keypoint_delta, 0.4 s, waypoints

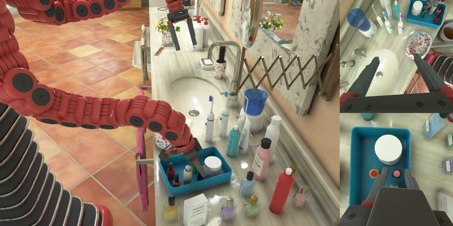R 107 717 682, 42 90 11, 26 0 -97, 38. L 66 411 1085, 28 90 -33, -79 2 -62, 80. Camera 787, 0 57 82, 100 0 0

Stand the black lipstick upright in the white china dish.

R500500500505500479494500519 L500500500500500500500500500
